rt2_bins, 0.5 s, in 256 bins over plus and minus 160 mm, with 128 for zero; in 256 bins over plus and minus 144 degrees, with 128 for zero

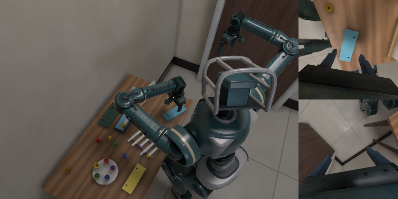R 366 -446 244, 0 0 -100, 0 100 0, 110. L 302 3 99, 1 0 -100, 100 -5 1, 68. Base. Camera -150 505 1158, 45 -32 -83, -59 -80 -2

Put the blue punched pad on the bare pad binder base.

0 128 128 128 128 128 128 0 128 128 128 128 128 128 96 127 125 127
